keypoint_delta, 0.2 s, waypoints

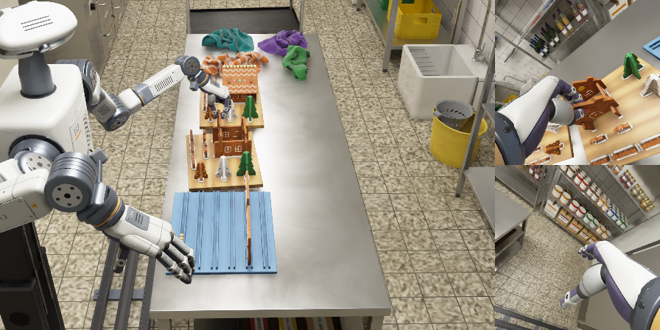R -154 759 746, 0 100 0, 100 0 1, 96, tips 15 -12 123, 21 106 124, 4 106 125, -13 107 122, -28 104 102. L -91 1168 1914, 1 100 1, -99 1 -10, 3, tips 15 -37 124, 24 -55 126, 6 -55 125, -11 -43 56, -21 -40 52. Base. Camera 2189, 0 59 81, 100 -1 0

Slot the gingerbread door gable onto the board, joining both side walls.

R500500500 L500502500504500500496500500t502488496i499507498m500506497r500501500l500499500 B500500500
